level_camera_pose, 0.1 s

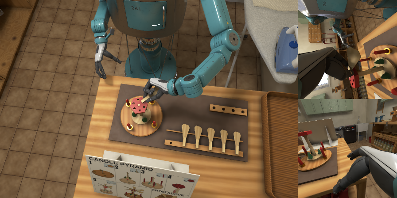R -221 948 500, 56 66 -50, -64 -4 -77, 96, tips 15 -12 123, 21 106 124, 4 106 125. L -33 823 295, -58 70 -41, 61 3 -79, 1, tips 15 -34 124, 17 -56 126, 6 -45 63. Base. Camera 1034, -3 94 33, 100 3 0
R445737375556566450436496423096t500500500i500500500m500500500 L492706324442570459561503421001t500500500i500500500m500500500 B500500500

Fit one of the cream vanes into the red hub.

L492706323438570465552503415001t501494499i500507498
